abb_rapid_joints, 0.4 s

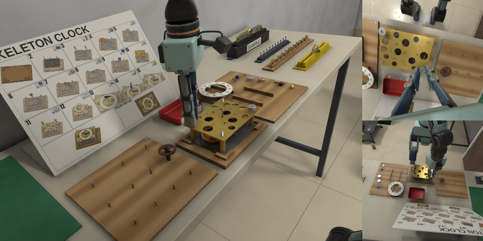R joints 29 39 47 111 -39 47 -167, 486 59 75, 0 0 -100, -44 90 0, 19. Torso joints 343. Base. Camera 130 451 396, 60 -60 -53, -75 -65 -11
MoveAbsJ [28.8,39.3,46.5,110.5,-39.0,47.1,-167.1], vmax, fine, tool0;
g_MoveTo 18.9;
Set_torso [343.0];
Set_base [0.0,0.0,0.0];

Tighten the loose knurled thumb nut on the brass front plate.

MoveAbsJ [23.1,36.3,38.6,110.4,-32.2,44.3,-138.6], vmax, fine, tool0;
g_MoveTo 13.2;
